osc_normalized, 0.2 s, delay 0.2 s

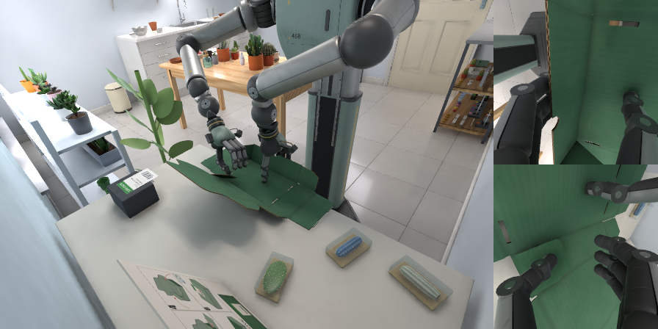R 528 -46 871, 28 67 -69, -16 74 66, 49, tips 0 -34 145, 23 33 147, 0 33 146, -23 33 146. L 393 42 835, -25 2 -97, 97 -7 -25, 70, tips 0 76 145, 23 -19 149, 0 -12 147, -23 -25 149. Base. Camera 999 487 1386, -58 -57 -58, -66 75 -9

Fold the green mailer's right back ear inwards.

[-0.081, -0.191, 0.068, -0.024, 0.108, 0.078, 0.23, 0.000, 0.000, 0.000, 0.000, 0.000, 0.000, 0.000, 0.000, 0.000, 0.000, 0.000, 0.000, 0.000, 0.000, 0.000, 0.000, 0.000, 0.000, 0.12, 0.000, 0.000, 0.000, 0.000, 0.000, 0.000, 0.000, 0.000, 0.000, 0.000, 0.000, 0.000, 0.000, 0.000, 0.000]
